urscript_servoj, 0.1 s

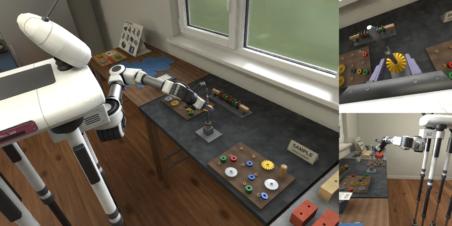R joints -69 100 86 135 124 72 -76, 736 5 188, 71 2 -71, 2 -100 -1, 53. Torso joints 689. Base. Camera 167 -838 902, 31 75 -58, 88 -47 -13
servoj([-1.1964, 1.7431, 1.4930, 2.3567, 2.1585, 1.2528, -1.3304])
rq_move(133)
set_torso([0.689])
set_base([0.000, 0.000, 0.0000])

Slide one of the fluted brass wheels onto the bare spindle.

servoj([-1.1843, 1.6733, 1.6146, 2.3678, 2.3051, 1.2392, -1.3703])
rq_move(143)
set_base([0.000, 0.000, -0.0001])
